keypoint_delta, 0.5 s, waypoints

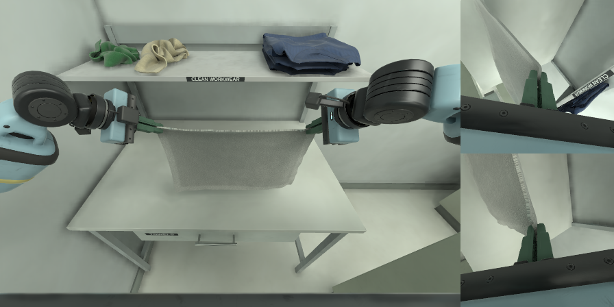R 222 261 377, -12 75 65, 0 -65 76, 3. L -199 259 378, 51 66 56, 0 -65 76, 3. Base. Head 0 43. Camera 1414, 0 68 73, 100 0 0

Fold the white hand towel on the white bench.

R500500500500497503500503496 L500500500499503496500497503
